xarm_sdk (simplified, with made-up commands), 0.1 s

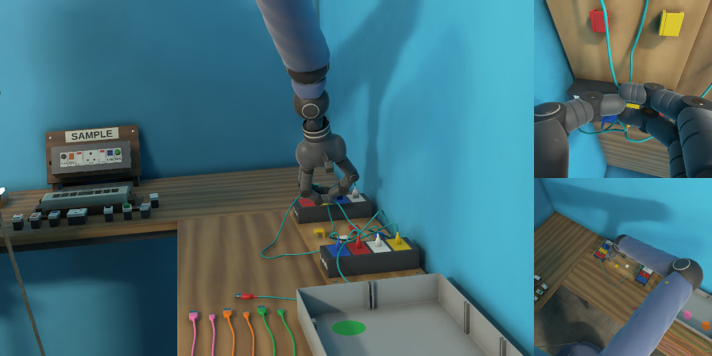R 865 46 81, 25 35 -91, -96 21 -18, 0, tips 0 -9 160, 15 4 161, -15 4 161. Base. Camera 338 -1481 537, 23 94 -24, 96 -26 -6
arm.set_servo_cartesian([864.9, 46.4, 81.0, -168.8, 22.6, -98.1])
arm.set_gripper_position(0)
arm.move_thumb(0.0, -9.2, 159.6)
arm.move_index(15.2, 4.3, 161.1)
arm.move_middle(-15.2, 4.1, 161.1)
base.move(0.0, 0.0, 0.0)

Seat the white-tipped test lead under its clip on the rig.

arm.set_servo_cartesian([893.9, 41.2, 87.8, -163.6, 20.0, -98.2])
arm.move_thumb(0.0, -4.9, 156.6)
arm.move_index(15.2, 0.3, 158.7)
arm.move_middle(-15.2, 0.3, 159.3)
base.move(0.1, 0.0, 0.0)
